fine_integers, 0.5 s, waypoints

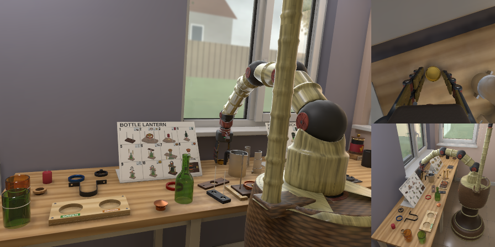R 835 -114 36, 17 -4 -98, -21 -98 0, 53. Base. Camera -526 600 486, 93 -32 -16, -32 -95 6
83547,-11394,3553,30902,-3357,2793,5303,0,0,0

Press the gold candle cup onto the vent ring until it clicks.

83539,-11391,3547,30902,-3356,2794,3249,0,13,0
